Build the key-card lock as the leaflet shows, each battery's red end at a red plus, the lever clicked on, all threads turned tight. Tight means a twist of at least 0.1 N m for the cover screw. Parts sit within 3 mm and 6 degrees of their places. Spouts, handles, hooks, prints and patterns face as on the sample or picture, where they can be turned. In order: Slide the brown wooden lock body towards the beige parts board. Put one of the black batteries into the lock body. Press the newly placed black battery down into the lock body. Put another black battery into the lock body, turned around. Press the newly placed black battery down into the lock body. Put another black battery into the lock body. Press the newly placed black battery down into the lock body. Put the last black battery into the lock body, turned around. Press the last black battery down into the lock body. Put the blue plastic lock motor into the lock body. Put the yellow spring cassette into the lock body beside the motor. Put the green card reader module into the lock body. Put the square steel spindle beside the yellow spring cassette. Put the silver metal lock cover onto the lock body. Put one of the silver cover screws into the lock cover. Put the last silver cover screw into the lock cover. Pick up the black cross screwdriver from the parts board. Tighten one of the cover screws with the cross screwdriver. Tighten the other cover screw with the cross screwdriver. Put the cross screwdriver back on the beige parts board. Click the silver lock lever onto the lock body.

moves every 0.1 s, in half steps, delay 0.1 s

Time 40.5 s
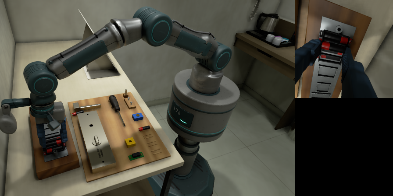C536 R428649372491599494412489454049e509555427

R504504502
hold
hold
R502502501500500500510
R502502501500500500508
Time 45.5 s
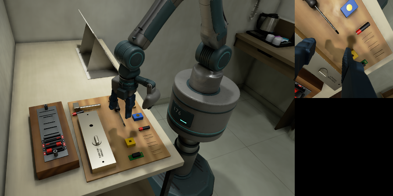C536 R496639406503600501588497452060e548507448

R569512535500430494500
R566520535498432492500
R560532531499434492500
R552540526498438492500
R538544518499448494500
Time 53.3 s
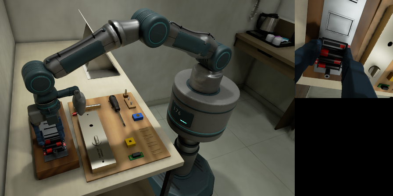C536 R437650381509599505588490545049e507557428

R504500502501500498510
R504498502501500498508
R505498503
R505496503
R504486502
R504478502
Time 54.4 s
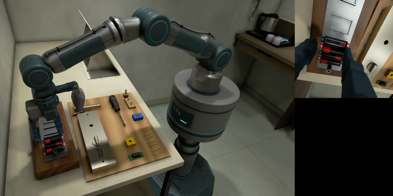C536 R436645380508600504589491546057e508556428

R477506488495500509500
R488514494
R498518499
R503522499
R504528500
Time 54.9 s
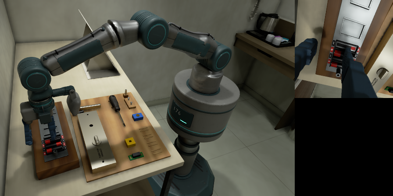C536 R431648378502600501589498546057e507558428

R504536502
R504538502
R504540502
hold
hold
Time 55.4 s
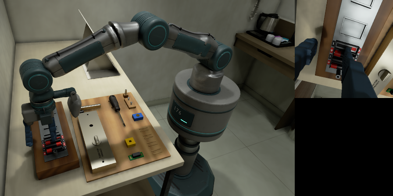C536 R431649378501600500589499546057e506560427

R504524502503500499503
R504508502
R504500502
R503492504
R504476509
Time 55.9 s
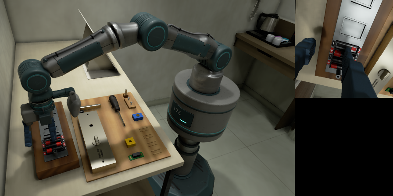C536 R431649378503600501589497546060e506560427

R509460518500498500500
R517452542501496498500
R525460569504494497500
R532470598504492497500
R538480618502490496500
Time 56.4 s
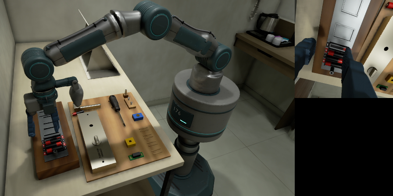C536 R432643383503600501588496547060e509549432

R541494631503490495500
R542506634503490495500
R539524624504490493500
R535538610505492496500
R527550583505494496500
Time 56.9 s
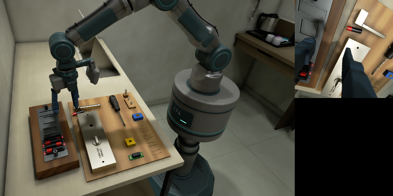C536 R442642417506600503583493555060e515531448

R521550558504494498500
R513538531
R507524515501498498500
hold
hold
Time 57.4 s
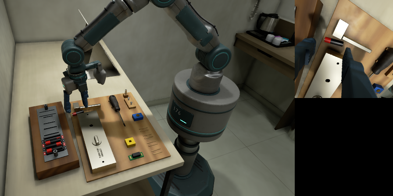C536 R446652430508600506580490558060e513531453

hold
hold
R503498500
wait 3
R504498498
hold
hold
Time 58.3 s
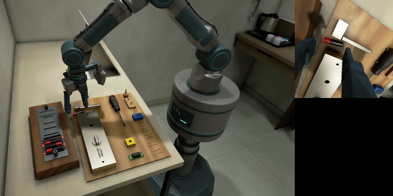C536 R446653430509599506580489559060e513531453

hold
R503502500
R503510500
R503522500
R503530500500502500500
R503530500
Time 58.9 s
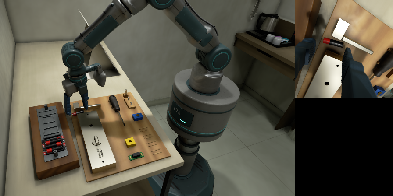C536 R446656430509599506580489559060e512533452

R501526498
R500516497
R501508498
hold
hold
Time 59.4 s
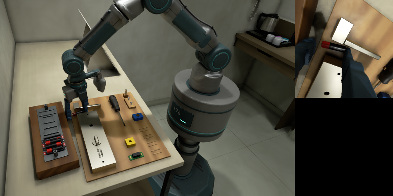C536 R446662430509599506581489558060e509536451

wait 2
R503496500500500500460
R503496500500500500460
R503496500500500500460
R503498500500500500460
R503498500500500500490
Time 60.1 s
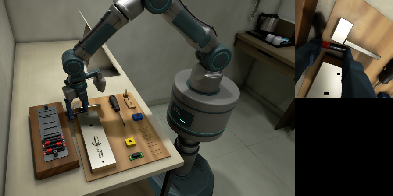C536 R446662430509599506581489558049e509536451

R503498500500500500490
R503498500500500500490
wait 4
R502492501
R502484501
R501472498
R501462498499502502500
R501452496500512503500
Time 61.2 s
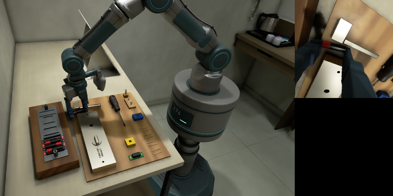C536 R446659430509599506581489558048e510535452

R499446494500522503500
R497446486502538504500
R493450480502550504500
R491460473504562506500
R489466468502566507500
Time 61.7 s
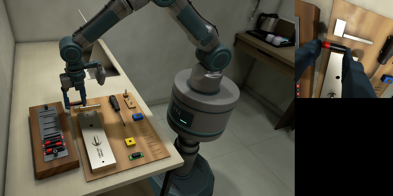C536 R445647427508600505593491536048e514530452

R487472463502568509500
R485478462501568506500
R485484462500570506500
R484486462499570506500
R484488461499570506500
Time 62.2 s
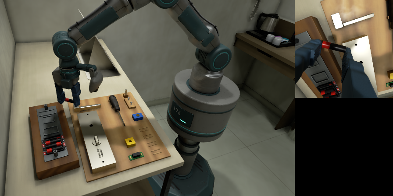C536 R441641418505600503597496477048e515531449

R485492459500568506500
R484496456499568507500
R483496458497570507500
R484496458497570505500
R483496459496570505500
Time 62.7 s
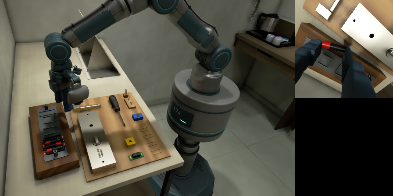C536 R436640408501600501566500425048e513534444

R483496457497570505500
R483498458497570505500
R483498458496568505500
R485500460495568505500
R484500460494570503500
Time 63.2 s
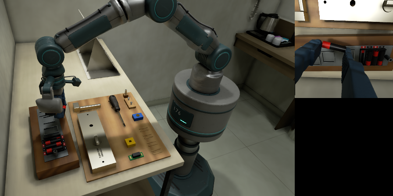C536 R431640397498600499511500401048e511540439

R485502460494570504500
R484504460494570503500
R485504461493568504500
R486504465493568503500
R487506468492568502500
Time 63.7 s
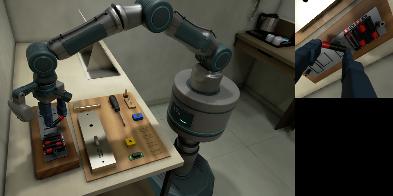C536 R427642387495600497452495413048e509547434

R490510473492564503500
R492516477494556503500
R496516486496542502500
R497518493497528500500
R501514498497514501500
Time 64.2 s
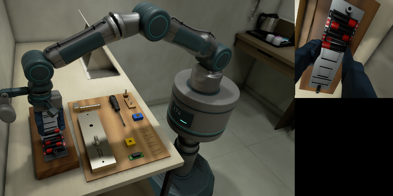C536 R424645380492600496415491448048e507553431

R503508499
hold
R502498501
hold
hold
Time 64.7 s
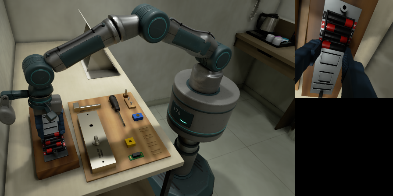C536 R424648380491599495412490454048e507554431

hold
hold
hold
R504496502
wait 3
R503498504
hold
R503502504
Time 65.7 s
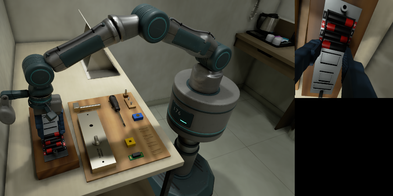C536 R424648380491599495412490453048e507554431

R502504501
R502508501
R502506501
R504504502
R504504502
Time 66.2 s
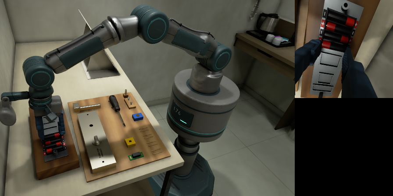C536 R423650380491599495412490453048e507555431

hold
hold
R503500499500500500510
R503500499500500500508
R501498498
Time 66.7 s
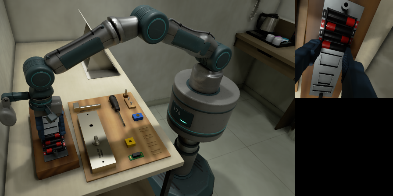C536 R423650380491599495412490454049e507555431

R502496501
R502486501
R502476501
R504470502
R510476503
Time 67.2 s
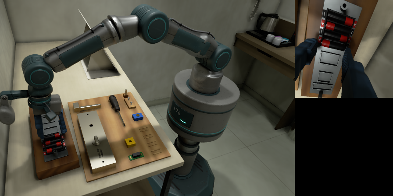C536 R423647380491599495412490454057e507555431

R522484509
R532492512
R536500514
R530506511
R517512507
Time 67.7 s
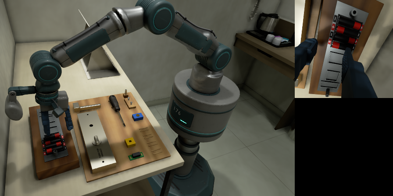C536 R429646382491599495412490454057e510547433

R508518502
R503524499
R502528501
R502534501
R504536502
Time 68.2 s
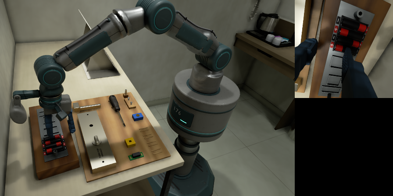C536 R430649383491599494412489454057e510547432

R504538502
hold
R504538502
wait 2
R504522502501500498497
R504506502
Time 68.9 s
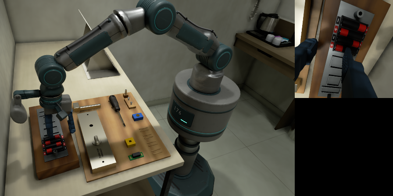C536 R430649383490599494412489454057e510548432

R504498502
R505490503503500499500
R509478505502492501500
R514466507504482502500
R524460515504466500500
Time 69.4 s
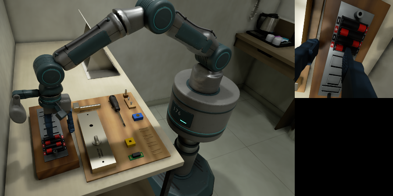C536 R430649383492600494412490453054e511546433

R534462521505454499500
R545470529506442499500
R555476533506434500500
R564484538507430499500
R567488540506430498500
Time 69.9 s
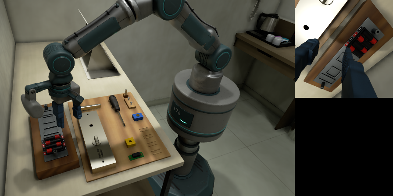C536 R439640389493600495441492420054e517534437

R569492541506432499500
R571494542506432498500
R574496544505430496500
R573498543506430497500
R573498544506432498500
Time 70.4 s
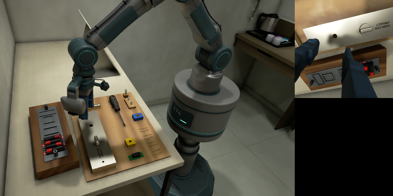C536 R456639399496600497498497400054e527522443

R574498543504432496500
R576498546503430495500
R575498546504430495500
R573498546504430497500
R574498544502430497500
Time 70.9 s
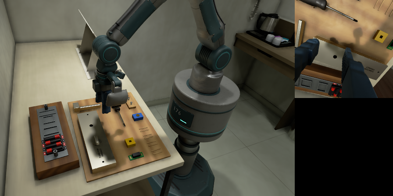C536 R475639410500600498556499417054e537512449

R576498544501430496500
R574500544503432494500
R571502543501432494500
R570506542502430495500
R567512541500430496500
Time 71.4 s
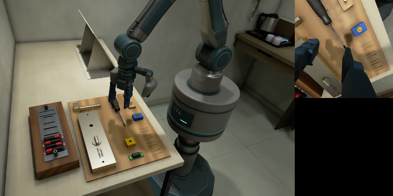C536 R493639421503600500593498464054e548505455

R563520538499432494500
R557530536499434494500
R550536530500436494500
R538540522498448496500
R525538514499462498500
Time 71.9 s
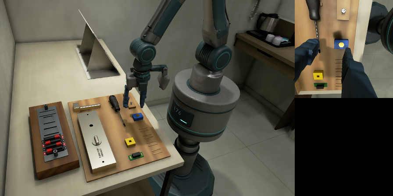C536 R507644430506600502598494517054e551503458

R514528509499476497500
R507516503501488498500
R504506502
hold
hold
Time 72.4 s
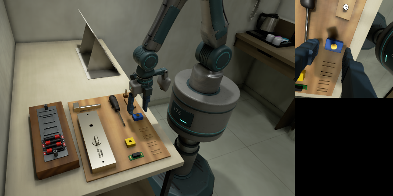C536 R511652433508600503591492542054e548505456

hold
R502504501
R502512501
R502522501
R502530501499500502500
R502532501
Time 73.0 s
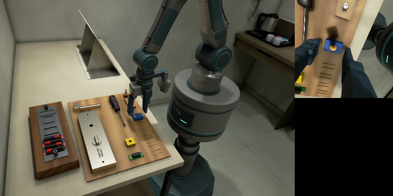C536 R511655433508600503591492541054e545507454

R500526500
R498516499
R498508499
hold
hold
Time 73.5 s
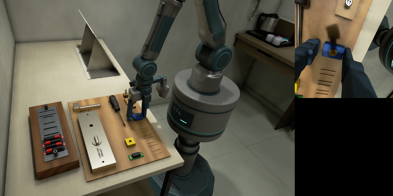C536 R511661433507600503591493541054e541510452

hold
R502498501502500501460
R502498501502500501460
R502498501500500500460
R501498503500500500460
R501498503500500500490
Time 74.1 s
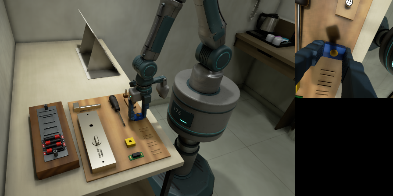C536 R511661432507600503591493541043e541510451

R502498501500500500490
R502498501500500500490
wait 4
R502492501
R502484501
R498464499
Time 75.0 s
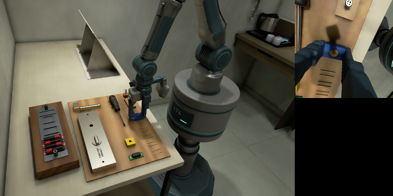C536 R511661433507600503591492541042e541510451

R491446496
R474428486
R452420476502500501500
R426426464504498500500
R406440455504498500500
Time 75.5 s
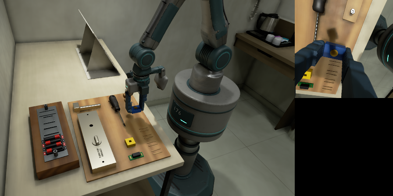C536 R506647430507600504591492541042e548505456

R390462447504498500500
R380478444504498500500
R377490442
R377496442504498502500
R379498442
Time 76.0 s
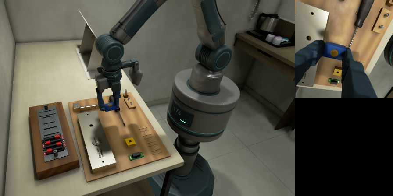C536 R478638417508599508590489543042e536513449

R378500439504498502500
R378502441504498502500
R380508441504496502500
R391518446
R404528454501498503500
